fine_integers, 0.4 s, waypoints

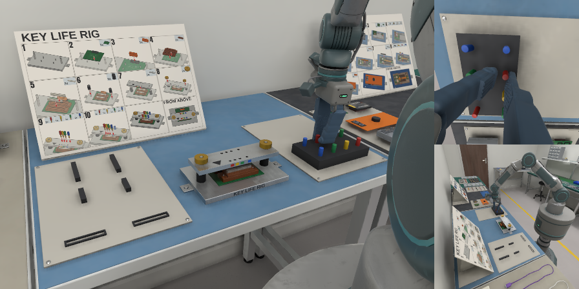R 619 -153 38, 0 0 -100, 99 11 0, 18. Base. Camera -105 198 396, 88 -11 -45, -12 -99 2
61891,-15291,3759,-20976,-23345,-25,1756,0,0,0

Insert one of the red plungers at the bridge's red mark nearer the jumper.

61893,-15303,4163,-20931,-23374,-24,734,4,-6,1
